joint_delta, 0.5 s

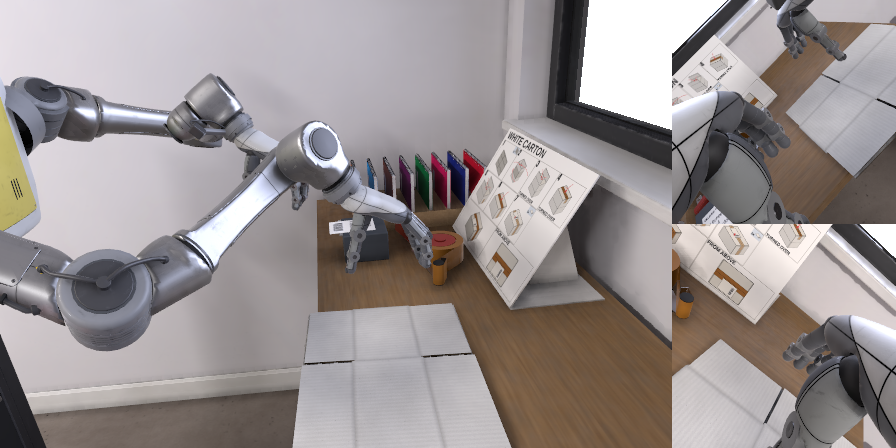R joints 60 13 -42 77 25 -82 45, 777 12 981, 0 0 -100, 99 16 0, 104, tips 9 -10 133, 25 113 135, 7 113 136, -11 113 131. L joints 48 58 -46 137 45 -89 66, 568 181 1038, 0 0 -100, -98 20 0, 69, tips 12 -8 134, 25 -94 136, 6 -94 136, -11 -95 131. Torso joints 751. Base. Camera 767 -741 1365, -8 92 -38, 99 5 -9

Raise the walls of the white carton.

R500500500499500500500499t500500500i500501500m500500500r500500500 L500500500500500500500464t519403467i503444474m498434480r493440476 B500500500
